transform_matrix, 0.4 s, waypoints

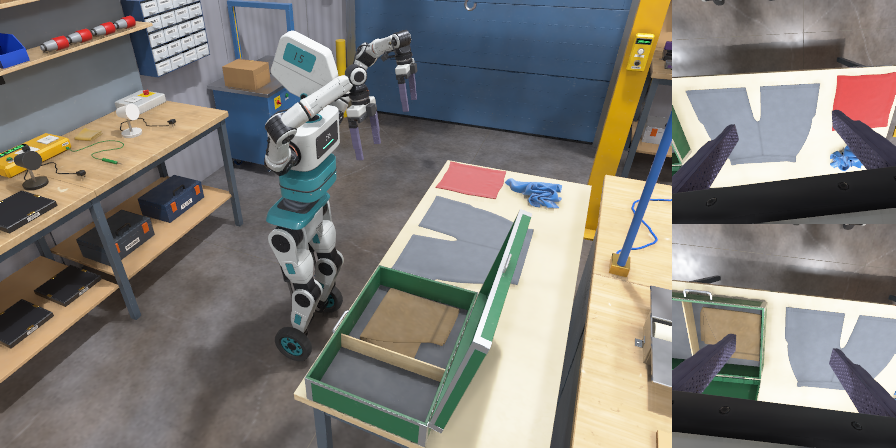R 423 -230 540, 17 -1 -98, 7 100 0, 128. L 424 231 539, 17 1 -98, -7 100 0, 128. Base. Camera 1017 -1704 1319, -37 74 -57, 91 42 -4
right matrix: -0.983 0.069 0.172 0.423 0.068 0.998 -0.011 -0.230 -0.173 0.001 -0.985 0.540; gripper: 0.128
left matrix: -0.982 -0.066 0.174 0.424 -0.065 0.998 0.011 0.231 -0.174 -0.001 -0.985 0.539; gripper: 0.128
base: 0.000 0.000 0.000

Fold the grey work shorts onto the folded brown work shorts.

left matrix: -0.983 -0.066 0.174 0.424 -0.066 0.998 0.010 0.231 -0.174 -0.001 -0.985 0.539
base: 0.031 0.001 0.078
